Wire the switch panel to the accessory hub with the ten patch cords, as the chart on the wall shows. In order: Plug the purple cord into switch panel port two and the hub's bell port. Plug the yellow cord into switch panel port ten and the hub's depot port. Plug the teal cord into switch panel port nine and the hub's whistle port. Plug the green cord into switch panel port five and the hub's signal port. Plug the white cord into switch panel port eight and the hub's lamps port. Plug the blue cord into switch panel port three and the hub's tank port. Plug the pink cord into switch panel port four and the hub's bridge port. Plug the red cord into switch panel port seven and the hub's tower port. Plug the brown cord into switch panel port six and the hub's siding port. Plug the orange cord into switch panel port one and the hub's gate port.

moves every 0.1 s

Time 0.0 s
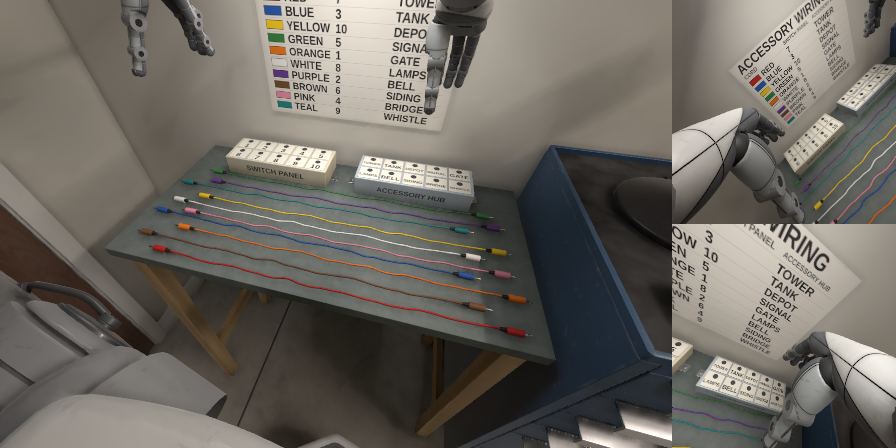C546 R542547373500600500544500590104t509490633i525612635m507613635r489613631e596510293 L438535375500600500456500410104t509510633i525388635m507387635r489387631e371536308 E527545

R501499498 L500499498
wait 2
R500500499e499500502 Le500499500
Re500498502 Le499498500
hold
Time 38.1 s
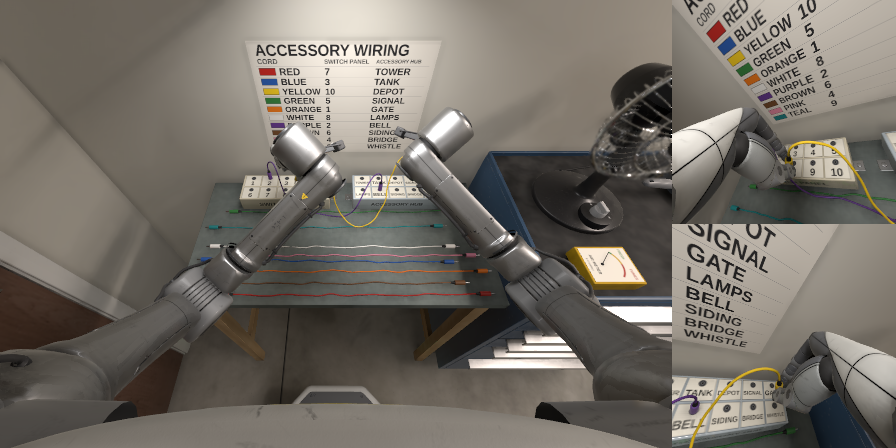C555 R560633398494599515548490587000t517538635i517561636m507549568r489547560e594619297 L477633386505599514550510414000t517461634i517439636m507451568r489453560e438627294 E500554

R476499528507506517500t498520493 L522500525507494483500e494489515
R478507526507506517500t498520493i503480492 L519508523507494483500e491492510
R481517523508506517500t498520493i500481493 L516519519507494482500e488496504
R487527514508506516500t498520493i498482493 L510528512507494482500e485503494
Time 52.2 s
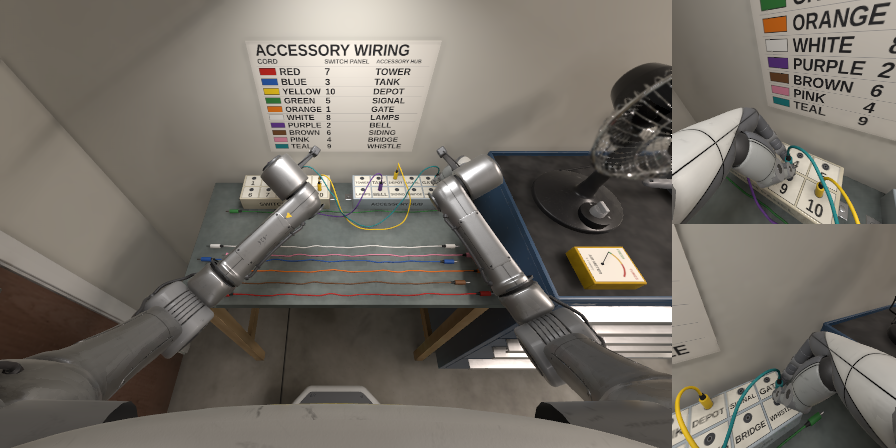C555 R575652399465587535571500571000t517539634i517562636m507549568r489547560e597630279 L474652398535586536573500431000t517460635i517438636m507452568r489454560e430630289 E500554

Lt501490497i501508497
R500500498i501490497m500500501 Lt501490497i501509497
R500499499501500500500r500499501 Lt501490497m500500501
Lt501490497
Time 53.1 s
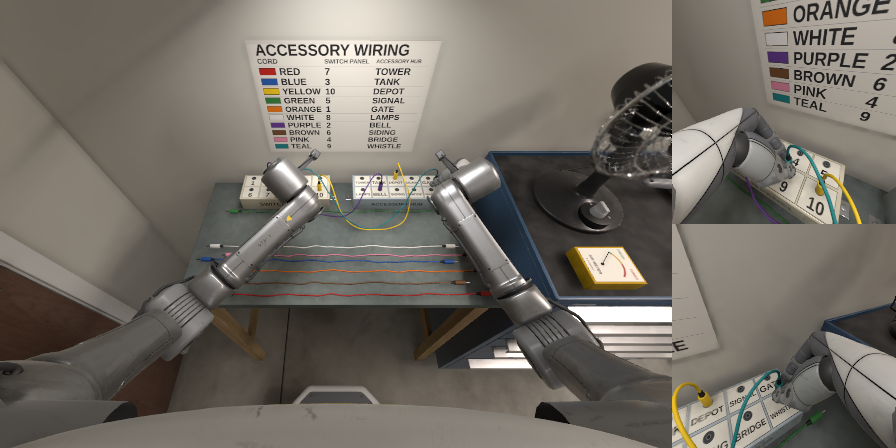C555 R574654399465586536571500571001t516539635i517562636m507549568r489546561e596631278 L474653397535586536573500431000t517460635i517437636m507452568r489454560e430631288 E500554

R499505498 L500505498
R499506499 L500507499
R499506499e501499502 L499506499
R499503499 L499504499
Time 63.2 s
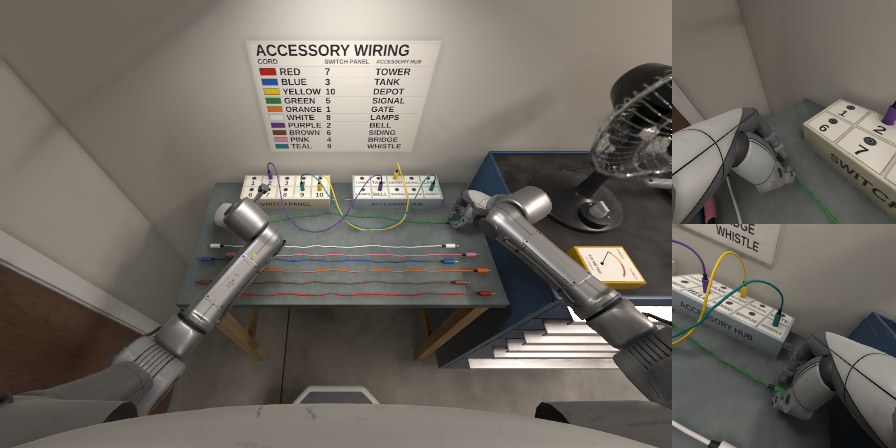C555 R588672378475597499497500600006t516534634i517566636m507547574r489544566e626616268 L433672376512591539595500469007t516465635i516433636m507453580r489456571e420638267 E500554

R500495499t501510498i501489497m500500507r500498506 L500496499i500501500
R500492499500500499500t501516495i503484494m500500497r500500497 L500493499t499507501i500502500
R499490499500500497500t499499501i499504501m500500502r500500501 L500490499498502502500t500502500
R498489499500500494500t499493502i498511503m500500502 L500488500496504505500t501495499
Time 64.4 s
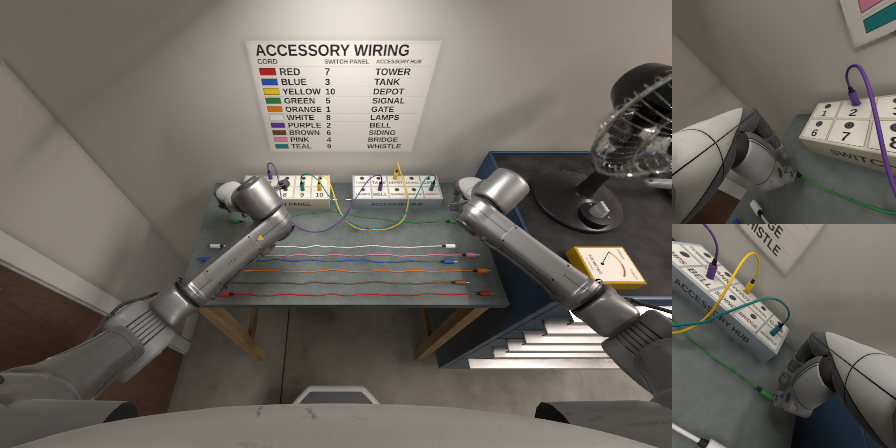C555 R588661378513599501498499600005t516535634i517565636m507547580r489544571e624616273 L434660375484598513578520441005t516465635i517434636m507453580r489456571e414631280 E500554

R497490499500500486500e496496515 L500489501490511513500
R497489499500500486500 L499489500490510512500
R496490499499500487500 L498489500491510512500
R496490499500500487500 L497490500491510513500
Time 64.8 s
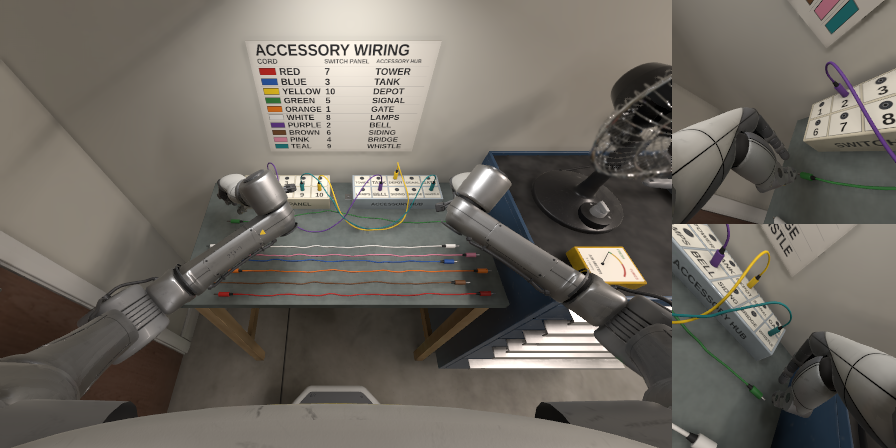C555 R588657378535594501498500600005t516535634i517565636m507547580r489544571e622614279 L432655375465594502561525424005t516465635i517434636m507453580r489456571e411627286 E500554

R497491499500500487500 L495492500491510513500e491487514
R497491499500500487500 L493494500491510512500
R496494499500500486500 L492498500491511512500
R495498499500500486500 L492502500491511512500
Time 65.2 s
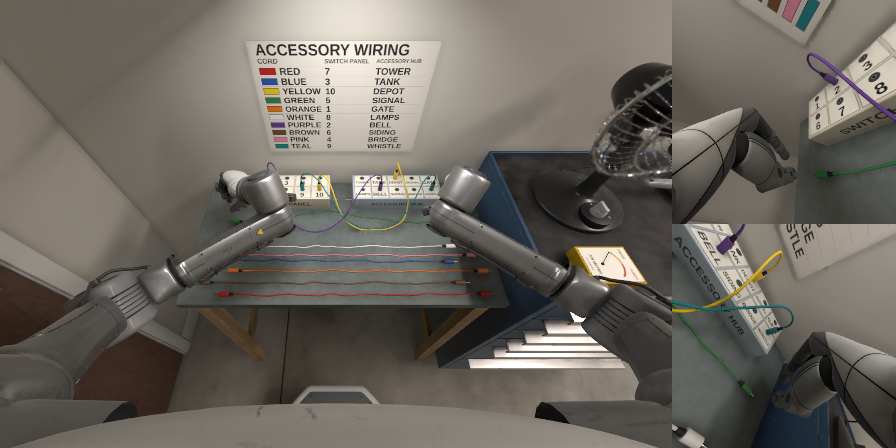C555 R587653378553585502497500600005t516535634i517565636m507547580r489544571e619614283 L429653375447585497543523413005t516465635i517434636m507453580r489456571e407622290 E500554

R495504499500500487500 L491505500491510512500
R496508499500500487500 L493507499491510512500
R497510499500500486500 L494509499491510513500
R498510499500500487500 L497510499491510513500
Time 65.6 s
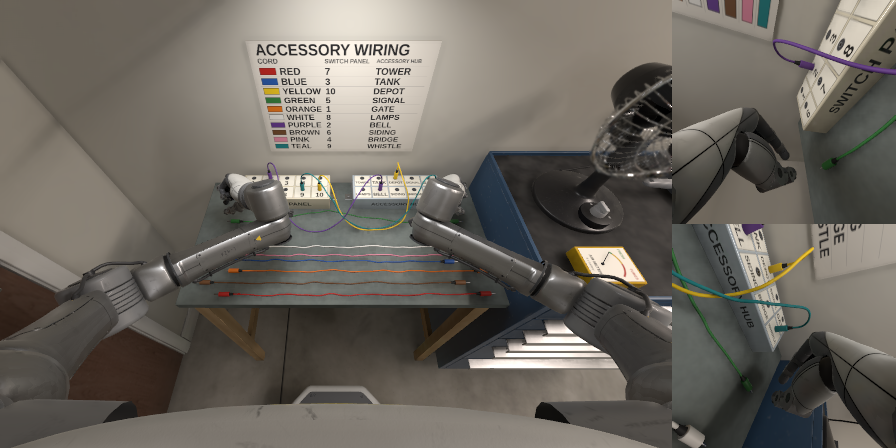C555 R587656377567574502497500600005t516535634i517565636m507547580r489544571e614616287 L426655376433574495527518405005t516465635i517434636m507453580r489456571e404619292 E500554

R498510499500500487500 L499511499491510512500
R498510499500500487500 L500511498491511512500
R498509498500500487500e487501510 L500509498491511512500
R498507499500500487500 L500507499492510512500
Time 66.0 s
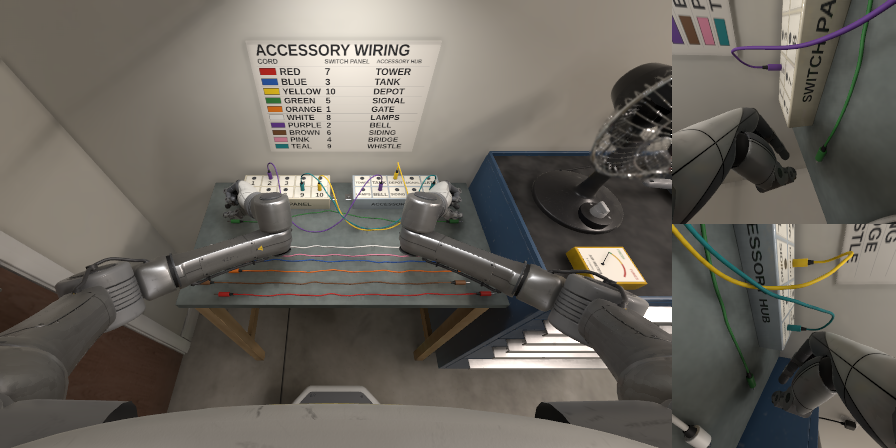C555 R587661377582558502498500600005t516535634i517565636m507547580r489544571e609617290 L425660376418557498507506400005t516465635i517434636m507453580r489456571e404617293 E500554

R498505499500500489500 L500505499493508510500
R499503499500500493500 L501504498495506506500
R500500499500500496500 L500501498497503503500
hold
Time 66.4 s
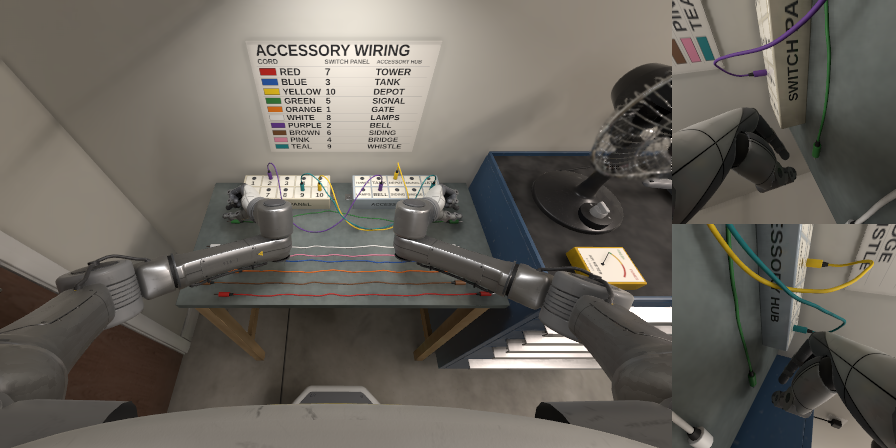C555 R587662377587549502498500600005t516535634i517565636m507547580r489544571e605618292 L425661375413550500500500400005t516465635i517434636m507453580r489456571e404616294 E500554

L500499499
hold
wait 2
R500506498501499500500 L503506499e504500503
R501513498500498500500 L505512499
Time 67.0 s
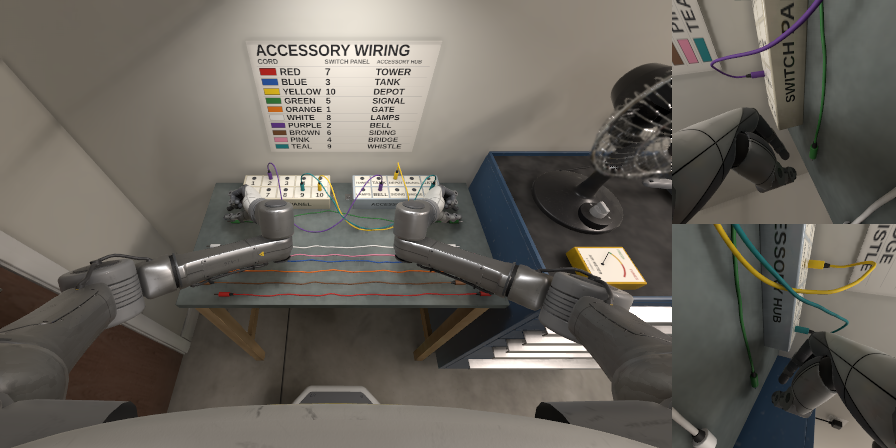C555 R587663377587550503497500600005t516535634i517565636m507547580r489544571e605618292 L426663375413550500500499400005t516465635i517434636m507453580r489456571e405616295 E500554

R501518498500497500500 L507516499
R501520499500496501500 L507518499500501500500
R501518498500496501500 L505518499
R501515498500496500500 L502515498
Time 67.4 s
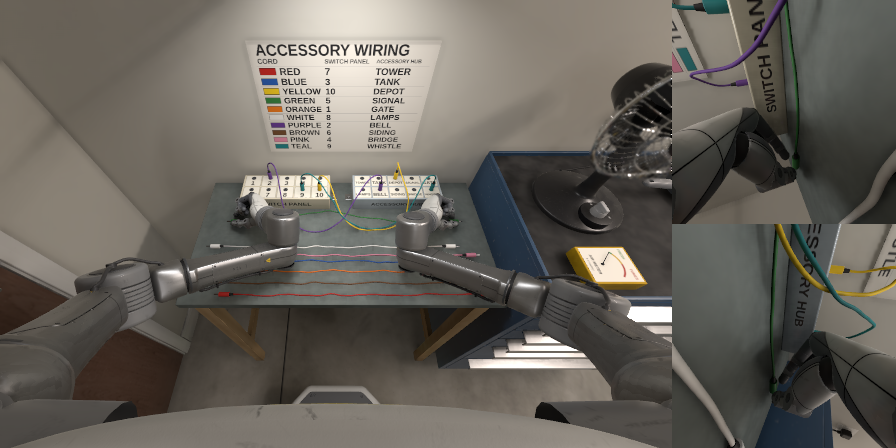C555 R587672377586550507491500600005t516535634i517565636m507547580r489544571e605620289 L428671376413550500499499400005t516465635i517434636m507453580r489456571e409619294 E500554

R500510498 L501511498
R500506499500498500500 L500507499501501499500
R500502499
hold
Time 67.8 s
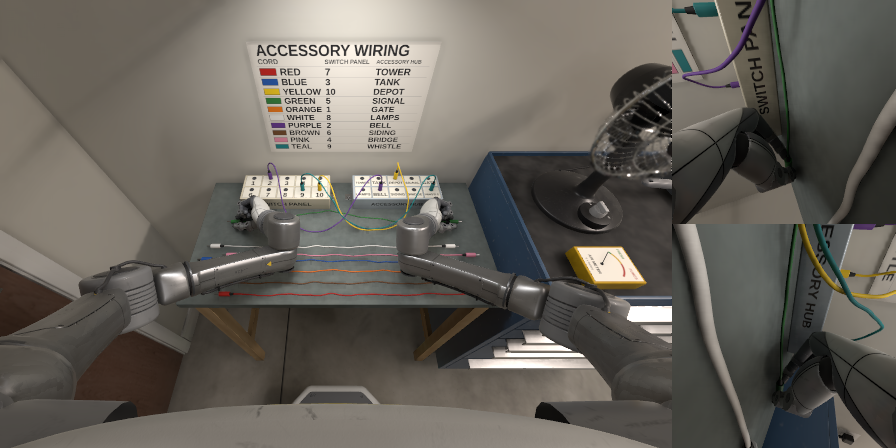C555 R587674378586549509489500599005t516535634i517566636m507547580r489544571e605621289 L428673376414550501499500400005t516465634i517434636m507453580r489456571e410620294 E500554

hold
hold
Rt501503500i501496500 Lt501497500i501504500
Rt501504500i501494500 Lt501495500i501505500
Rt501505500i501494500 Li501506500
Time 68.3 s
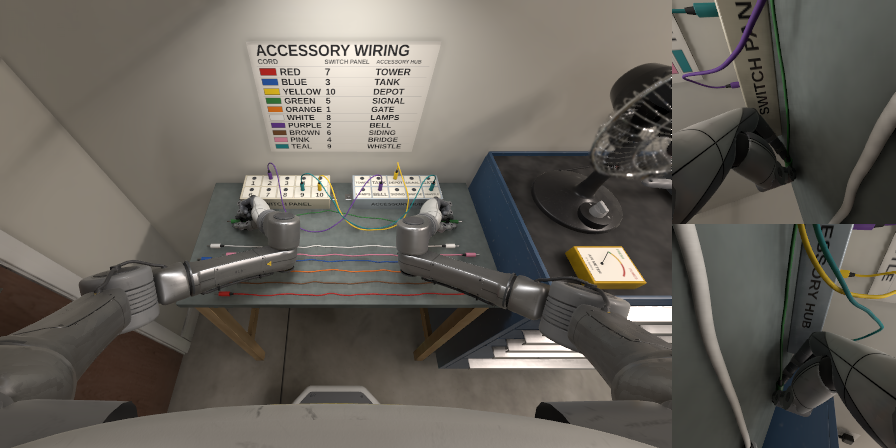C555 R587674378586549510489500599003t516536634i517564636m507547580r489544571e605621289 L429673376414550502498500400004t516464635i517436636m507453580r489456571e410620294 E500554

Rt501505500i501492499 Lt501493499i501508499
Rt500501500i501494499 L499501499499500500500t501492499i501508499
Rt501507497i502489496m500500499r500500499 Lt501494498i501507498
Rt501514495i503483494m500500496r500500497 Lt501488496i502513495m500500498r500500498
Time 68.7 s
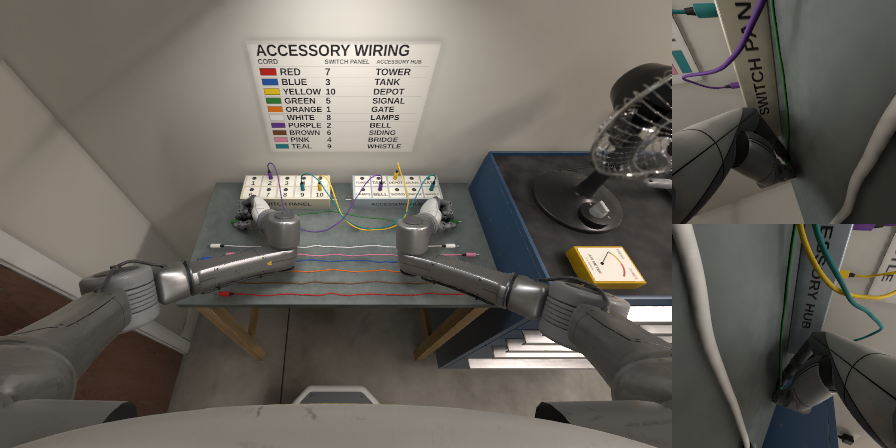C555 R587674378586549510489500599002t516537635i517563637m507547580r489544571e605621289 L429673376413550501498500400001t516462635i517438637m507453580r489456571e410620294 E500554

Rt502518494i504480492 Lt502482493i504519492m500500496r500500497
Rt501516494m500500497r500500497 Lt502481494i504521492r500500497
Rt501516494i503480492m500500497r500500497 Lt502482494m500500497r500500497
Rt501515495m500500497r500500497 Lt502483494m500500497r500500497
